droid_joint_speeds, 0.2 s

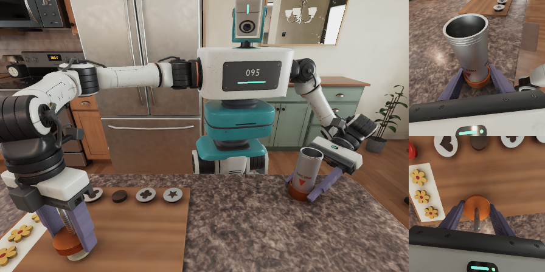R joints 98 67 -99 76 -86 90 -145, 489 -488 53, 0 0 -100, 43 90 0, 65. L joints 11 37 -16 125 -106 73 -34, 403 77 21, 23 -76 -60, -96 -29 0, 65. Torso joints 385. Base. Camera 783 -273 411, -88 15 -45, 17 99 0

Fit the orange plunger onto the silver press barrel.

[0.07, -0.01, 0.04, 0.03, 0.00, 0.09, 0.04, 0.57, 0.00, 0.00, 0.00, 0.00, 0.00, 0.00, 0.00, 0.57, 0.000, 0.000, 0.000, 0.00]
